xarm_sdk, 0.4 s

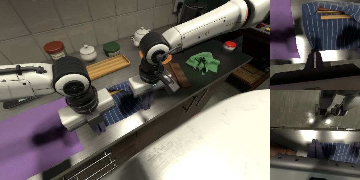R 338 -223 924, 0 0 -100, 12 99 0, 2. L 345 -26 923, 0 1 -100, 6 -100 -1, 8. Base. Head -32 50. Camera 135 -41 1346, 54 -34 -77, -53 -85 0
right.set_servo_cartesian([337.7, -223.3, 923.8, -179.9, -0.1, 172.9])
right.set_gripper_position(15)
left.set_servo_cartesian([345.0, -26.4, 923.4, -179.7, 0.1, 3.2])
left.set_gripper_position(52)
base.move(0.0, 0.0, 0.0)
head.move(-32.1, 50.1)

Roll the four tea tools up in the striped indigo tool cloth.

right.set_servo_cartesian([346.5, -223.2, 944.4, -179.9, -0.1, 172.9])
right.set_gripper_position(33)
left.set_servo_cartesian([353.5, -27.2, 942.8, -179.6, 0.1, 2.7])
left.set_gripper_position(55)
head.move(-32.0, 50.0)
